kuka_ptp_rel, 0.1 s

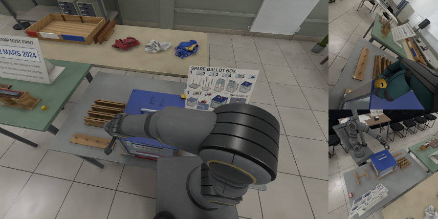R joints -81 6 -18 127 -20 12 31, 252 374 263, -2 0 -100, 61 79 -1, 20, tips 11 23 104, 18 53 105, 3 57 105. Torso joints 579. Base. Head 0 56. Camera 11 160 819, 56 0 -83, 0 -100 0

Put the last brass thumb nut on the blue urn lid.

PTP_REL {A1 -3.05, A2 0.87, A3 -1.77, A4 -0.76, A5 -4.28, A6 3.00, A7 9.08}
GRIP(5.4)
